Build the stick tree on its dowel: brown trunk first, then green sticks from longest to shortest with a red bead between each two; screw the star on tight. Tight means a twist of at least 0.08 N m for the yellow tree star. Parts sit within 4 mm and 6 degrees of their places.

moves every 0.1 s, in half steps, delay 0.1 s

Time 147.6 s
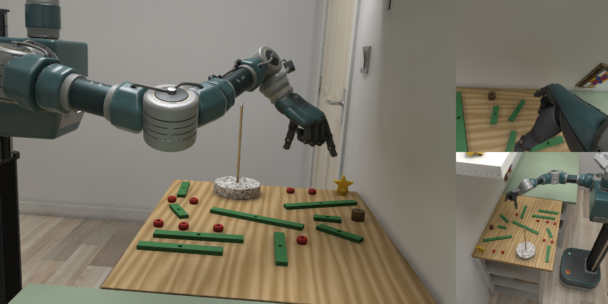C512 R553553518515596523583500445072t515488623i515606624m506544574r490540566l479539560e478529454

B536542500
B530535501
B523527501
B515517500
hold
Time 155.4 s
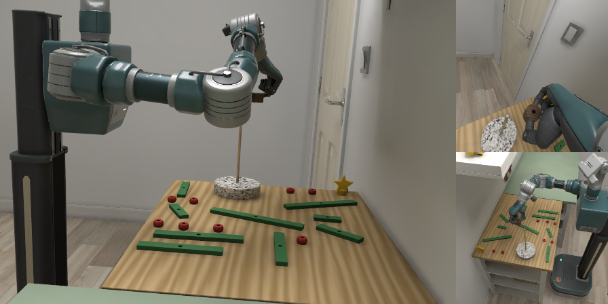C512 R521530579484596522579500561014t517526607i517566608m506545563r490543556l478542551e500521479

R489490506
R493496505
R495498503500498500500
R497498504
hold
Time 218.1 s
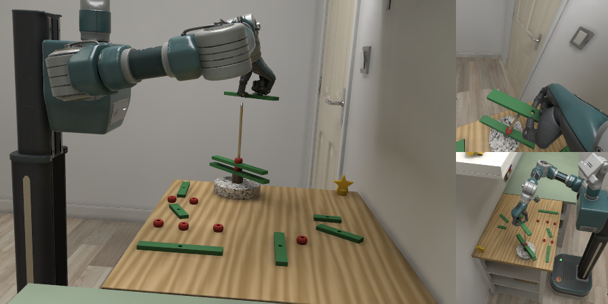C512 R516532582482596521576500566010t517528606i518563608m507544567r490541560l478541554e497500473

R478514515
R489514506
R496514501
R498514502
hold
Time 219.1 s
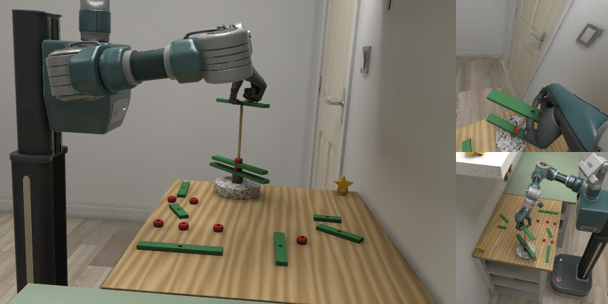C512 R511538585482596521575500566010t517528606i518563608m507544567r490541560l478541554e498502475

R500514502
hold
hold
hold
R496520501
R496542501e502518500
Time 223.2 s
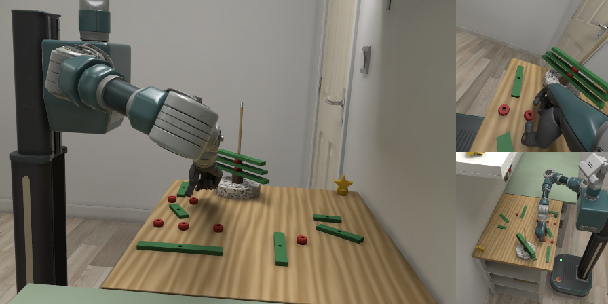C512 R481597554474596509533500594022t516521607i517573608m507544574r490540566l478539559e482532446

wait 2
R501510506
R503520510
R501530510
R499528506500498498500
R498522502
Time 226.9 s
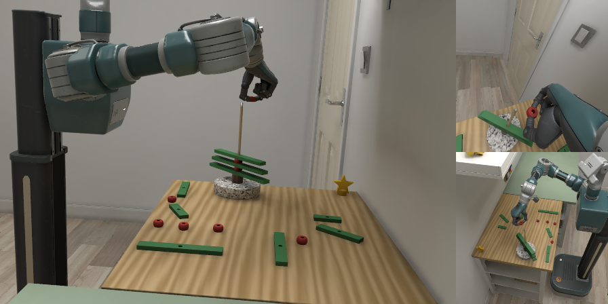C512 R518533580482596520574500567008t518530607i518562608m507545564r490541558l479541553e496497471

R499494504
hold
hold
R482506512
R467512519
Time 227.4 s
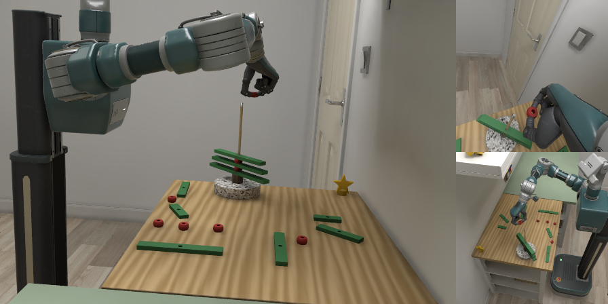C512 R519531581482596520575500566008t518530607i518562608m507545564r490541558l479541553e496496472

R460516527
R464516523
R478516515
R491516505
R498514502
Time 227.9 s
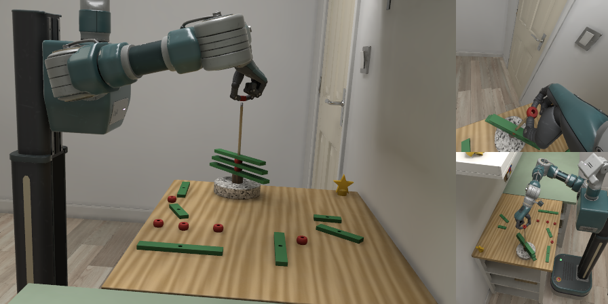C512 R512535585483596520575500566008t518530607i518562608m507545564r490541558l479541553e497496475

R498512502
R497508504
hold
R498500502
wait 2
R498506502
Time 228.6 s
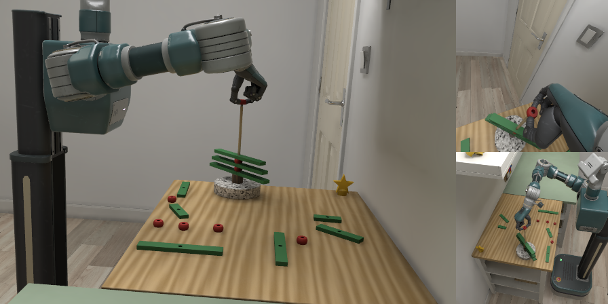C512 R512537585482596520575500566008t518530607i518562608m507545564r490541558l479541553e497497475

R498512502500502502500
R498516502
R498514502e500500500
hold
R498502502
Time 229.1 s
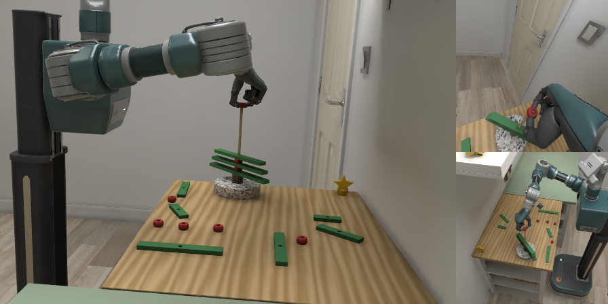C512 R511540585481596520575501566008t518530607i518562608m507545564r490541558l479541553e497498475

hold
hold
R498518502
R498538502
R498566502
R497582504
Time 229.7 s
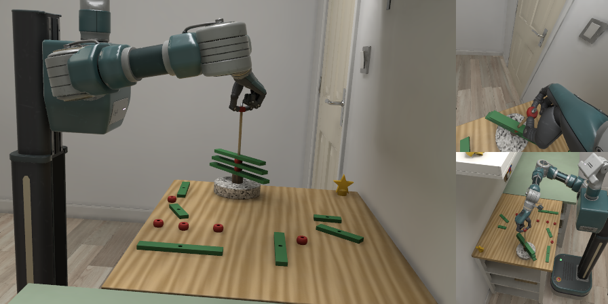C512 R511543585482596520575501566008t518530607i518562608m507545564r490541558l479541553e498499475

R498596502
R498596502e506552501
R498588502e504548501
R497574504e503544505
R497556504e504534503
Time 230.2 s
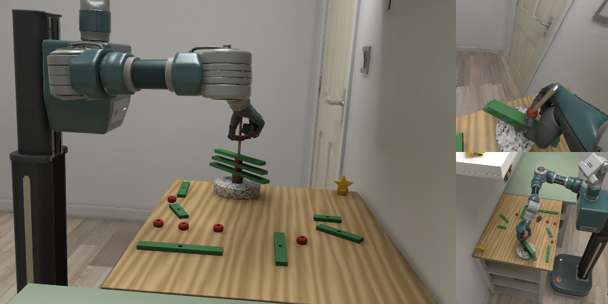C512 R511565585481596520575501566008t518530607i518562608m507545564r490541558l479541553e499512475

R498536502t500502499i501495498r500501500
R498520502t500501499i500498499
R498508502t500499500i500501500r500499500
R498504502t500498500r500499500
Rt500497500i500502500
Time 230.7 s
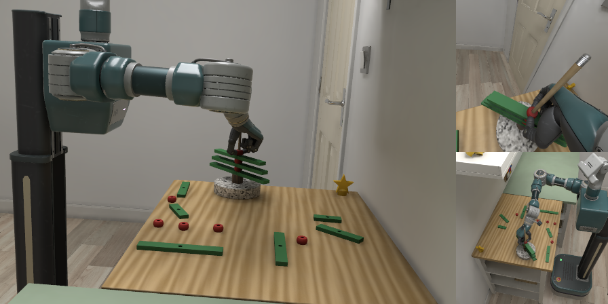C512 R511574585482596520575500566009t518530607i518563609m507545564r490542558l479541553e500517475

Rt500497501i500502500
Rt499495500i499507499m500500502r500500501l500500501
Rt499493499i499510499m500499505r500500502l500499504
Rt499495499i499507499m500499507r499501504
Rm500499507r500499505l500500503
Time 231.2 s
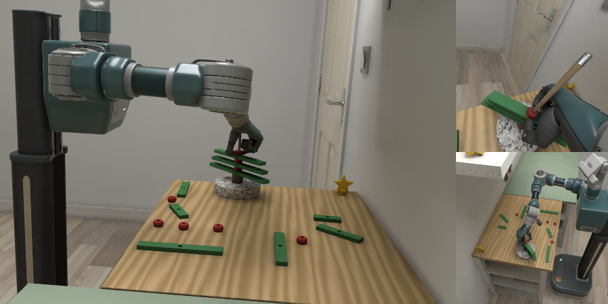C512 R511574585482596520575500566018t517523607i517570608m507544566r491541559l478540554e500517475

R507492493r500499505l500500502
R517480480m500500503l500500502
R508478459500496500500r500500502
R483490439500490500500
R449510432500484500500r500500501
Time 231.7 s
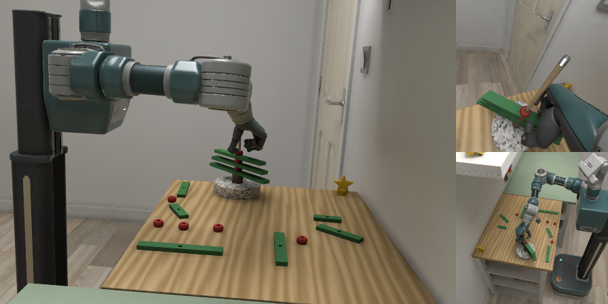C512 R513572581482596520575500566022t516521606i517573607m507544574r490540565l478540558e498515471

R422528440500480500500l501499501e470510431
R407540442500476500500
R408542436500476500500
R423540420500476502500
R437538408500476502500
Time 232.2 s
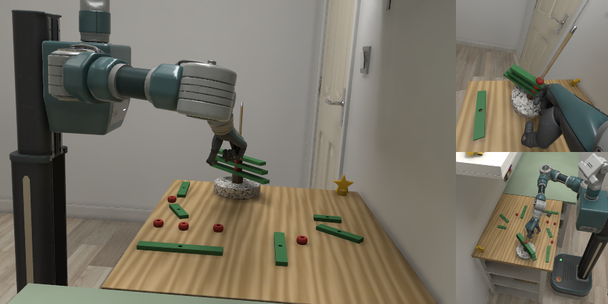C512 R496578564479596517563499578022t516521606i517573607m507544574r490540566l479539559e490519454

R452534398500476502500e424486410
R463528392500476502500
R476524389498476502500
R482524388498476502500
R486522387500476500500
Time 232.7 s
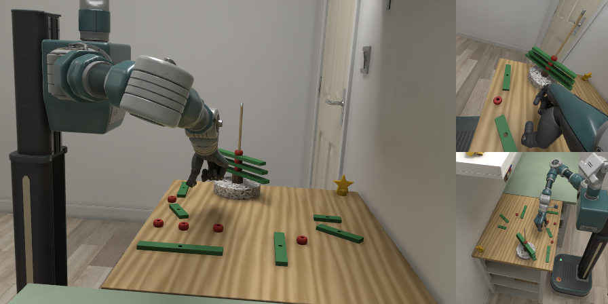C512 R485586537476596513545500589022t516521606i517573607m507544574r490540566l479539559e470517432

R490520385500478500500
R491520383500478502500
R493520384500476502500
R493520384500476500500
R495518384500476500500
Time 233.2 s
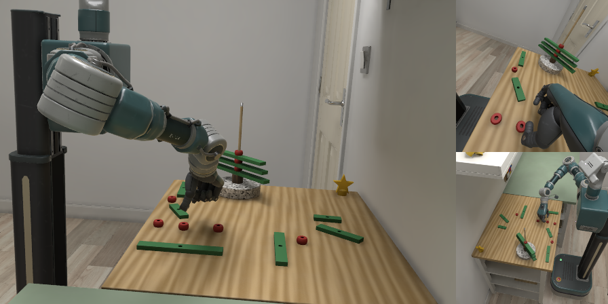C512 R482592508473596508528500596022t516521606i517573607m507544574r490540566l479539559e445518418

R494518388498478502500
R493518392498478502500
R494516412498482500500
R497510439498488500500
R499506465498492500500
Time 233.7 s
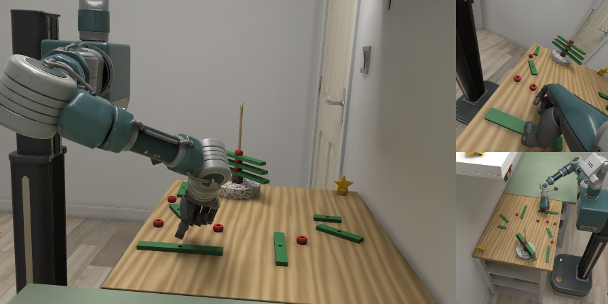C512 R481596480473596504510499599022t516521606i517573607m507544574r490540566l479539559e431519415

R500502484
hold
hold
hold
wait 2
R500498502
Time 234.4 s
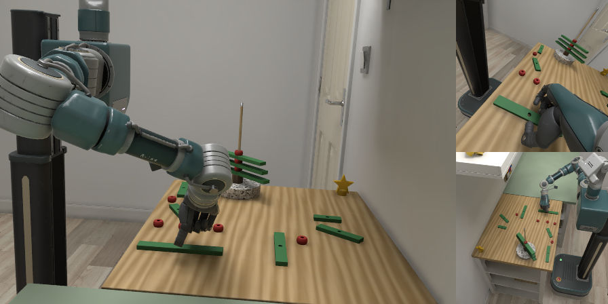C512 R481597475473596502507500600022t516521606i517573607m507544574r490540566l479539559e430519414

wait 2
R498500502
R497510506
R497520510500498500500e516496500
R499528510e518498503
R499528506
R498524502
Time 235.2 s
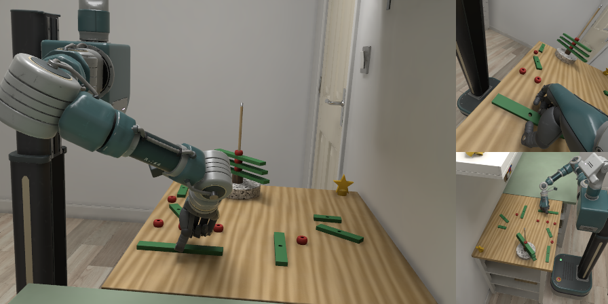C512 R481601476473596502506500600022t516521606i517573607m507544574r490540566l479539559e433519415

R498514502t500503500i500497500
R498506502t501505500i501495500
R498504502
R498502502i501495500
Rt500502500i500495500
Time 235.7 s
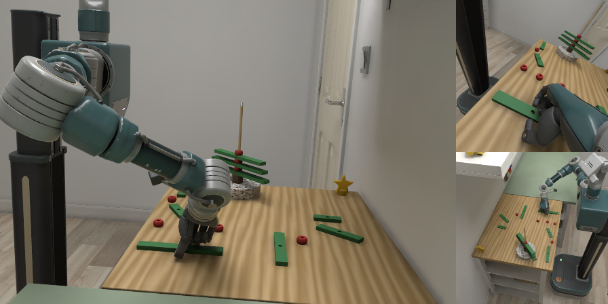C512 R481604476473596502506500600016t517525606i518568607m507544574r490540566l479539559e434520415

Ri500495500
Rt500503500i500495500
Rt500503500i500495500
Rt500500499i500499500
Rt500502499i501498498m500500499r500500498l500500499
Rt500505498i501496497m500500497r500500497l500500497
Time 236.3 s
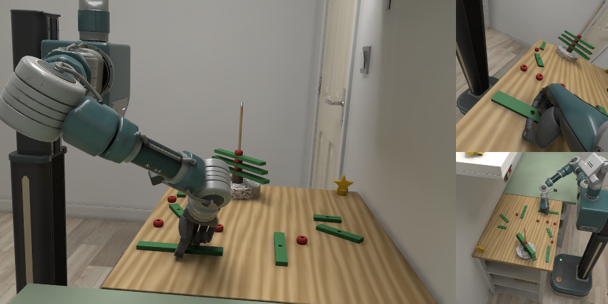C512 R481604476473596502506500600011t517527607i518563608m507544574r490540566l479539559e434520415

Rt500503499i501497498l501500497
R497488504i500497499m500500497r500500497
R499468506t500501500m500500497r500500497l500501498
R502444516500506500500m500500497
R505426535500512500500r499501498
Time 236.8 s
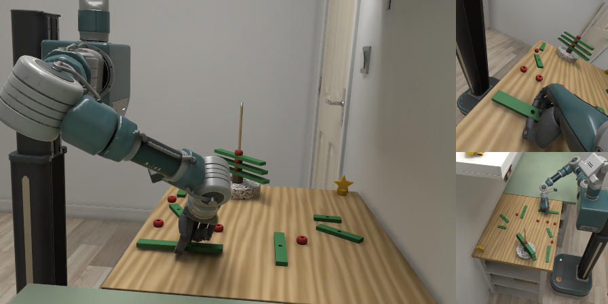C512 R481603476472596502506500600010t518528606i518564608m507544570r490540562l479539556e433519415

R506418557500520500500
R509418578500526500500
R509422588500530500500
R509422592500532500500
R511422591500532500500e527480506
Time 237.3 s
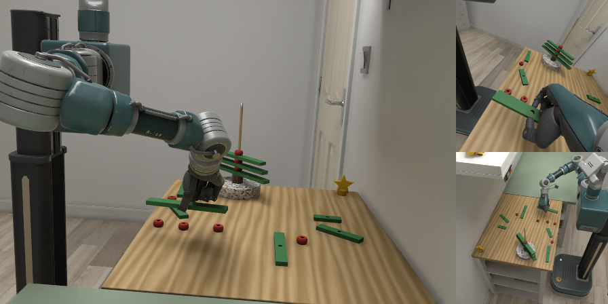C512 R483583491473596506524500597010t518528607i518564608m507544568r490541560l478540555e431517415

R511422591500532500500e537474509
R513424593500532500500e549468511
R513426593500530500500
R519426594500528500500
R522432596500528500500
